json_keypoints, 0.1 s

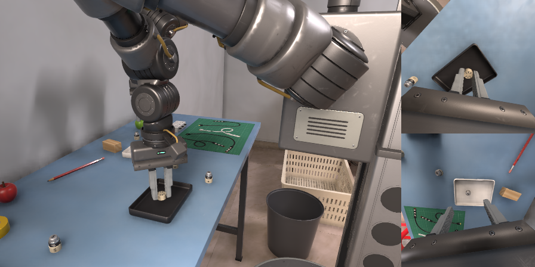R 533 69 128, 0 0 -100, 91 42 0, 70. L 355 298 40, 0 0 -100, 71 71 0, 19. Base. Camera 58 728 370, 40 -85 -35, -91 -42 0
{"right": {"points": [532.8, 68.5, 247.6, 492.1, 50.0, 127.6, 573.4, 87.4, 127.6]}, "left": {"points": [354.5, 298.1, 159.7, 368.5, 311.8, 39.7, 340.9, 284.1, 39.7]}, "base": [0.0, 0.0, 0.000]}

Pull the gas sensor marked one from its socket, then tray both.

{"right": {"points": [533.2, 69.2, 262.0, 492.1, 50.6, 142.2, 573.5, 87.7, 141.9]}, "left": {"points": [354.5, 298.4, 148.2, 362.1, 305.2, 28.2, 347.9, 291.0, 28.2]}}
